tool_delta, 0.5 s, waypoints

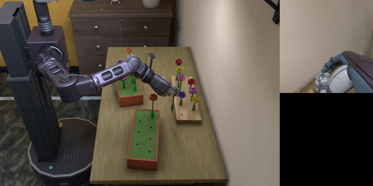R 146 739 887, 68 65 35, 47 -1 -88, 28, tips 13 19 104, 20 58 105, 5 60 105, -9 35 51, -18 34 47. Base. Camera 965, 0 65 76, 100 0 0

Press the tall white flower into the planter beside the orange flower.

R436516417494499503485t500503499i500499500m500498499r500500500l500500500 B500500500
